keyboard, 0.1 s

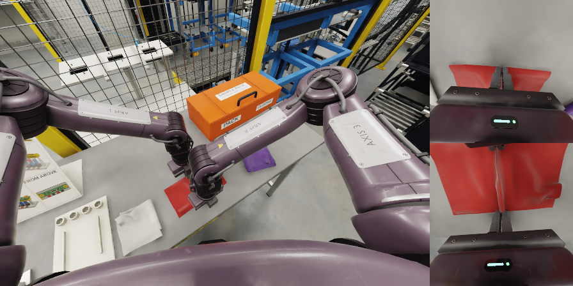R -35 612 194, -7 99 8, 80 0 60, 2. L -109 611 296, 3 100 -4, 80 0 60, 4. Base. Head -6 53. Camera 625, 0 80 60, 100 0 0

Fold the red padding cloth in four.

R> r1 x2 L> r1 x4
